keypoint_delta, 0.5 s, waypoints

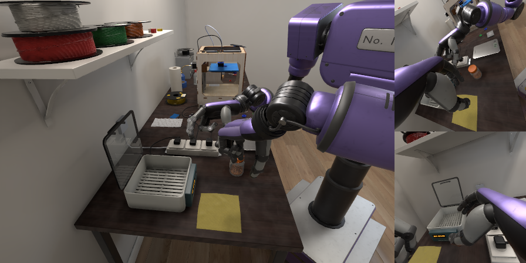R 21 492 735, -37 59 -71, -93 -20 32, 100, tips 26 19 218, 41 145 219, 12 145 219, -17 70 116, -37 69 105. L 161 479 541, 0 100 1, 41 1 -91, 70, tips 26 -33 218, 42 -130 220, 11 -130 220, -18 -70 116, -37 -68 104. Camera 1420, -2 53 85, 100 3 0

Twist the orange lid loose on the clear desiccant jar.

R589585562588475507562519447t500500500i500500500m500500500r500500500l500500500 L508523616460499487537499512t500500500r500500500l500500500
